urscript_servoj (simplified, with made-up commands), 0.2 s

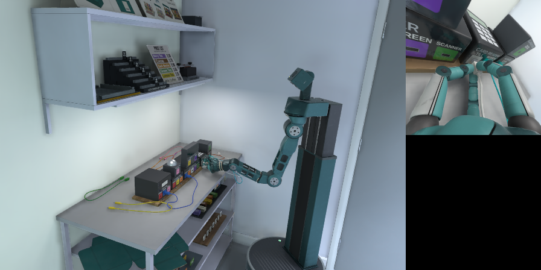R joints 26 7 106 -13 -40 105, 500 -345 882, 23 -94 -24, -95 -27 14, 7, tips 0 -7 149, 13 8 153, -11 6 152. Torso joints 576. Base. Camera 1141 1411 1671, -32 -90 -30, -95 32 4
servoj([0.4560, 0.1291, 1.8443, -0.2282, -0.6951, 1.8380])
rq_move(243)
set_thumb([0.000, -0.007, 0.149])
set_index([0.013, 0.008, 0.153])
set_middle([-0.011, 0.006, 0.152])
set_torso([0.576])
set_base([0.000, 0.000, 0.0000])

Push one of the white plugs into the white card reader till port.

servoj([0.5627, 0.0830, 1.8944, 0.1717, -0.6789, 1.4843])
rq_move(254)
set_index([0.003, 0.002, 0.148])
set_middle([-0.002, 0.001, 0.147])
set_base([0.000, 0.000, -0.0001])
